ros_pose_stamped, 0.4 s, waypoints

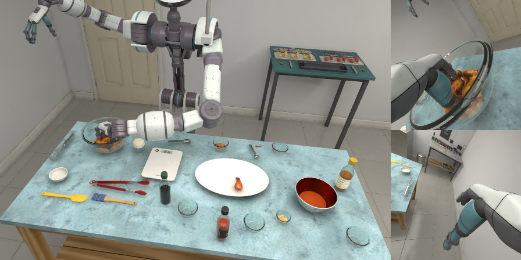R 192 -740 448, 1 0 -100, 94 -34 1, 119, tips 21 -14 152, 30 130 154, 6 130 155. L 524 -254 41, -6 -32 -95, 52 80 -30, 54, tips 22 -20 153, 30 -94 155, 6 -94 155. Base. Camera 1605 469 1060, -78 -16 -61, -22 97 3
right_pose: {position: {x: 0.1918, y: -0.7403, z: 0.4483}, orientation: {x: 0.817, y: 0.576, z: 0.004, w: 0.002}}
right_gripper: {position: 0.1190}
right_thumb: {thumb_x: 0.0213, thumb_y: -0.0137, thumb_z: 0.1519}
right_index: {index_x: 0.0299, index_y: 0.1296, index_z: 0.1536}
right_middle: {middle_x: 0.0058, middle_y: 0.1303, middle_z: 0.1545}
left_pose: {position: {x: 0.5239, y: -0.2545, z: 0.0408}, orientation: {x: 0.271, y: 0.948, z: -0.163, w: 0.017}}
left_gripper: {position: 0.0535}
left_thumb: {thumb_x: 0.0221, thumb_y: -0.0200, thumb_z: 0.1532}
left_index: {index_x: 0.0301, index_y: -0.0935, index_z: 0.1549}
left_middle: {middle_x: 0.0056, middle_y: -0.0944, middle_z: 0.1547}
base: {forward: 0.0000, left: 0.0000, turn_left: 0.000}

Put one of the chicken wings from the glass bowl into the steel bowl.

right_pose: {position: {x: 0.1920, y: -0.7399, z: 0.4485}, orientation: {x: 0.817, y: 0.576, z: 0.004, w: 0.002}}
right_thumb: {thumb_x: 0.0212, thumb_y: -0.0135, thumb_z: 0.1519}
right_index: {index_x: 0.0300, index_y: 0.1295, index_z: 0.1536}
right_middle: {middle_x: 0.0057, middle_y: 0.1302, middle_z: 0.1545}
left_pose: {position: {x: 0.5238, y: -0.2541, z: 0.0403}, orientation: {x: 0.271, y: 0.948, z: -0.163, w: 0.017}}
left_gripper: {position: 0.0447}
left_thumb: {thumb_x: 0.0211, thumb_y: -0.0252, thumb_z: 0.1532}
left_index: {index_x: 0.0301, index_y: -0.0875, index_z: 0.1549}
left_middle: {middle_x: 0.0054, middle_y: -0.0930, middle_z: 0.1551}
base: {forward: 0.0002, left: 0.0000, turn_left: 0.000}
